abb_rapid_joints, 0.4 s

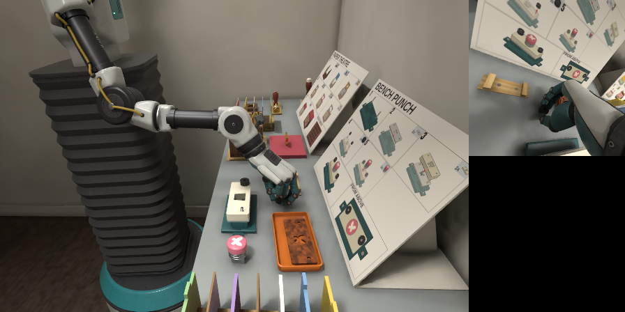R joints 17 17 69 0 -53 28, 522 -413 22, 0 0 -100, 88 -47 0, 16, tips 15 32 124, 24 63 125, 6 62 124, -9 40 59, -21 39 54. Torso joints 451. Base. Camera 439 -999 460, -3 88 -47, 100 0 -7
MoveAbsJ [16.6,16.8,69.1,-0.5,-52.8,27.9], vmax, fine, tool0;
g_MoveTo 15.9;
Set_thumb [14.9,31.7,124.1];
Set_index [23.8,63.2,125.2];
Set_middle [6.3,61.9,124.0];
Set_ring [-9.5,39.7,59.1];
Set_little [-21.0,39.5,53.7];
Set_torso [451.3];
Set_base [0.0,0.0,0.0];

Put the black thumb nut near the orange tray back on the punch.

MoveAbsJ [14.1,22.7,84.0,9.2,-63.7,21.6], vmax, fine, tool0;
g_MoveTo 0.9;
Set_thumb [16.9,44.7,120.6];
Set_index [22.4,54.5,123.3];
Set_middle [6.3,57.9,123.0];
Set_ring [-10.0,41.1,56.9];
Set_little [-21.0,40.4,51.9];
Set_base [-0.1,-0.1,0.0];
